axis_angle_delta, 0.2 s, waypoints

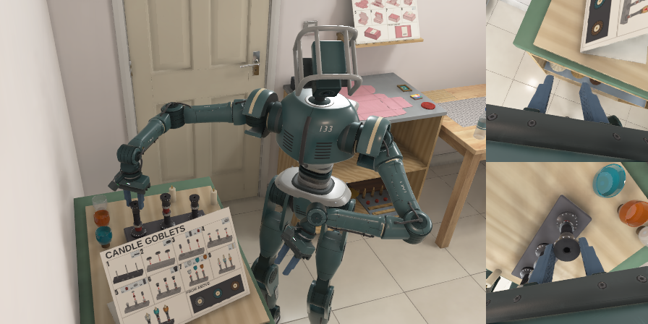R 483 -481 1031, -1 0 -100, 15 -99 0, 37. L 456 73 975, 40 -30 -86, -59 -81 1, 42. Base. Camera 1506 424 2115, -75 -36 -56, -45 89 3

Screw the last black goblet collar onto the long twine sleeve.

right position: 0.0 0.0 -0.4; rotation: -0.53 -0.81 -0.25 0.1; gripper: 2.7
left position: 0.0 0.0 0.0; rotation: 0.39 0.64 -0.67 0.5
